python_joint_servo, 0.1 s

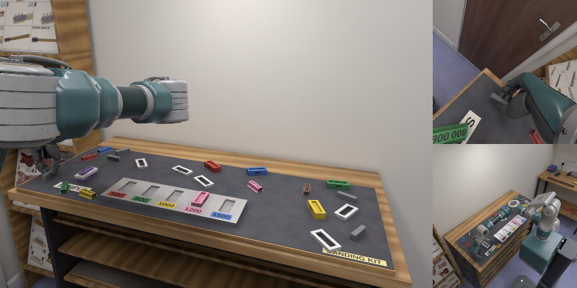R joints 79 11 -98 93 90 -45 -19, 419 201 36, 0 0 -100, -13 99 0, 10, tips 15 32 125, 24 57 125, 6 57 126, -10 40 66, -22 40 59. Torso joints 711. Base. Camera -243 -544 456, 89 30 -36, 32 -95 1
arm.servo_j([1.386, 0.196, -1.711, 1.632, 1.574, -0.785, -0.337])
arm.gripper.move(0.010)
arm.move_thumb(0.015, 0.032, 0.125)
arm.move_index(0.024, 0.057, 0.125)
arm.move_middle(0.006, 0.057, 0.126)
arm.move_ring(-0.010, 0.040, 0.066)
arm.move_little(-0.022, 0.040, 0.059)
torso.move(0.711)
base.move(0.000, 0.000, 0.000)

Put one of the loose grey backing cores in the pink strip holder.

arm.servo_j([1.427, 0.208, -1.678, 1.664, 1.599, -0.823, -0.315])
arm.gripper.move(0.000)
arm.move_thumb(0.016, 0.044, 0.123)
arm.move_index(0.023, 0.051, 0.124)
arm.move_middle(0.006, 0.056, 0.125)
arm.move_ring(-0.010, 0.040, 0.063)
arm.move_little(-0.021, 0.040, 0.057)
